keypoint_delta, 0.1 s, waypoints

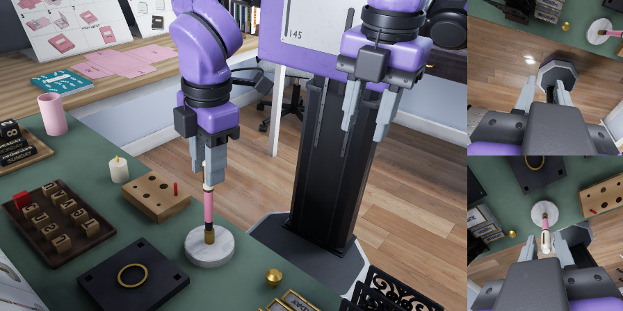R -31 351 489, 0 100 0, -58 0 82, 32. L 186 249 460, 0 100 1, -79 0 61, 34. Base. Camera 528, 1 55 83, 100 -3 0

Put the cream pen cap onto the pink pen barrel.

R501476501500499499501500500 L500500501500500499499500498 B500500500
